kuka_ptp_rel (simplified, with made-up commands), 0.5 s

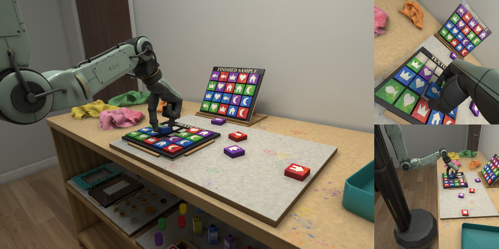R joints -10 -5 111 -8 -83 9, 489 64 74, -21 -7 -98, 98 -2 -21, 25, tips 20 26 148, 20 86 150, 8 53 80, -14 50 71. Torso joints 798. Base. Camera -26 -542 348, 68 65 -33, 68 -73 -5

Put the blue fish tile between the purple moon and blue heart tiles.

PTP_REL {A1 0.16, A2 -0.48, A3 -1.63, A4 0.09, A5 2.29, A6 0.19}
GRIP(9.4)
